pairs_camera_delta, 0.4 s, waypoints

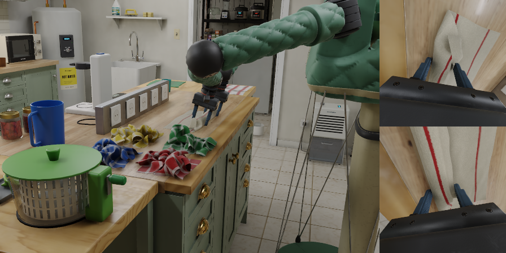R 111 -76 1902, -26 90 35, -91 -35 22, 55. L 48 -28 1733, -26 90 35, -91 -35 22, 55. Base. Camera 1400, 2 -96 -28

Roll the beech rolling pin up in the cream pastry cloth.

R: position x=+0 y=+1 z=+0 rotation rx=+1.7 ry=-1.4 rz=+4.8 grip=-7 | L: position x=+0 y=+1 z=+0 rotation rx=+1.7 ry=-1.3 rz=+4.5 grip=-8 | base forward=+0 left=+0 turn_left=+0.0
